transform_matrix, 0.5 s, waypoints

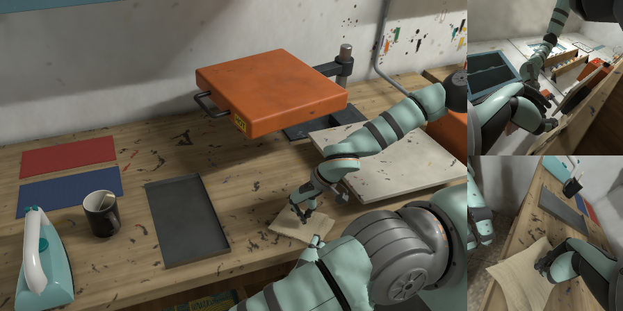R 406 151 34, -9 -15 -98, 49 85 -18, 0, tips 11 41 100, 21 40 105, 2 40 105. L 297 169 38, 62 -60 -50, -36 35 -87, 20, tips 13 -23 104, 18 -56 105, 4 -56 105. Camera -271 556 832, 75 -24 -61, -32 -95 -1
right matrix: -0.867 0.490 -0.088 0.406 0.498 0.854 -0.152 0.151 0.000 -0.176 -0.984 0.034; gripper: 0.000; thumb: 0.011 0.041 0.100; index: 0.021 0.040 0.105; middle: 0.002 0.040 0.105
left matrix: -0.696 -0.360 0.622 0.297 -0.718 0.345 -0.604 0.169 0.003 -0.867 -0.499 0.038; gripper: 0.020; thumb: 0.013 -0.023 0.104; index: 0.018 -0.056 0.105; middle: 0.004 -0.056 0.105

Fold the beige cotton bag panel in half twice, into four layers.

right matrix: -0.867 0.491 -0.087 0.406 0.499 0.853 -0.152 0.150 0.000 -0.175 -0.985 0.016; thumb: 0.009 0.038 0.101; index: 0.021 0.041 0.106; middle: 0.002 0.042 0.106
left matrix: -0.697 -0.362 0.619 0.303 -0.717 0.353 -0.601 0.160 -0.001 -0.863 -0.506 0.015; gripper: 0.022
